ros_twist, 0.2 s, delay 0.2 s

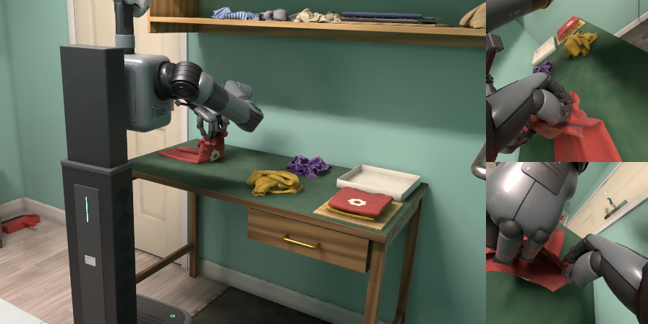R 618 -80 126, 1 0 -100, 26 97 0, 0, tips 17 45 120, 25 59 124, 6 60 124, -13 54 121. L 502 -65 124, 1 1 -100, -3 100 1, 0, tips 16 -44 121, 24 -57 125, 6 -57 124, -13 -51 121. Base. Camera -1279 -1093 637, 86 41 -29, 44 -90 3

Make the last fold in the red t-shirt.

right_twist: {linear: {x: 0.016, y: 0.105, z: 0.013}, angular: {x: 0.00, y: 0.00, z: 0.00}}
right_gripper: {position: 0.000}
right_thumb: {thumb_x: 0.000, thumb_y: 0.000, thumb_z: 0.000}
right_index: {index_x: 0.000, index_y: 0.000, index_z: 0.000}
right_middle: {middle_x: 0.000, middle_y: 0.000, middle_z: 0.000}
right_ring: {ring_x: 0.000, ring_y: 0.000, ring_z: 0.000}
left_twist: {linear: {x: 0.016, y: 0.105, z: 0.010}, angular: {x: 0.00, y: 0.00, z: 0.00}}
left_gripper: {position: 0.000}
left_thumb: {thumb_x: 0.000, thumb_y: 0.000, thumb_z: 0.000}
left_index: {index_x: 0.000, index_y: 0.000, index_z: 0.000}
left_middle: {middle_x: 0.000, middle_y: 0.000, middle_z: 0.000}
left_ring: {ring_x: 0.000, ring_y: 0.000, ring_z: 0.000}
cmd_vel: {linear: {x: 0.000, y: 0.000}, angular: {z: 0.00}}
